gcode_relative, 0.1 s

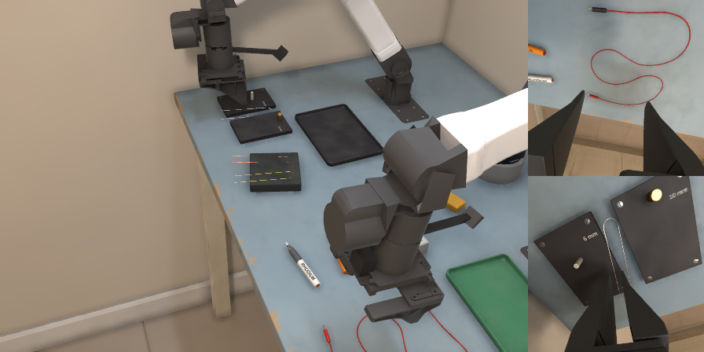R 419 -361 42, -3 2 -100, 23 97 1, 14. L 398 295 115, 9 -5 -99, -1 100 -5, 75. Camera 743 718 771, -25 -72 -65, -94 33 -1

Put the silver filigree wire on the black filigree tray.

T1 G91 G1 X4.8 Y-2.3 Z-4.5 A-0.5 B-0.3 C0.0 S13.6
